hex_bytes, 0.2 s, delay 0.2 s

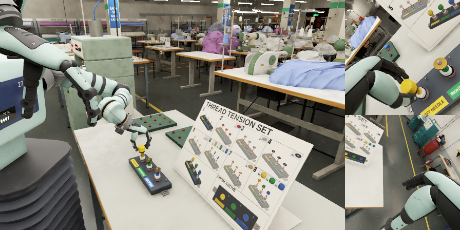R -154 111 292, 0 100 0, 99 0 -15, 81, tips 13 -10 103, 18 89 104, 3 90 105. L -127 452 803, 2 100 1, -86 3 -51, 28, tips 13 -19 104, 20 -60 106, 6 -60 105. Base. Camera 1336, 0 37 93, 100 1 0

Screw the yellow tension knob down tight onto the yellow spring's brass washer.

8008008008008008000008008008008008008008008008008028027FE801805927E9B8077E57F57FA80C7FC8028147FA800800800
